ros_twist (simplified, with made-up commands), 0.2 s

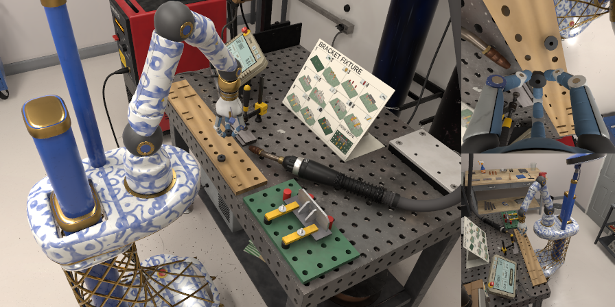R 383 95 112, -1 2 -100, -61 79 2, 23, tips 0 -20 146, 17 10 146, -17 9 146. Base. Camera -161 -922 1031, 36 66 -66, 88 -47 0

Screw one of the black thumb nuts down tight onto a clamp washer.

twist: {linear: {x: 0.002, y: -0.288, z: 0.004}, angular: {x: 0.01, y: 0.01, z: 0.07}}
gripper: {position: 0.008}
thumb: {thumb_x: 0.000, thumb_y: 0.000, thumb_z: 0.000}
index: {index_x: 0.000, index_y: 0.000, index_z: 0.000}
middle: {middle_x: 0.000, middle_y: 0.000, middle_z: 0.000}
cmd_vel: {linear: {x: 0.000, y: 0.000}, angular: {z: 0.00}}
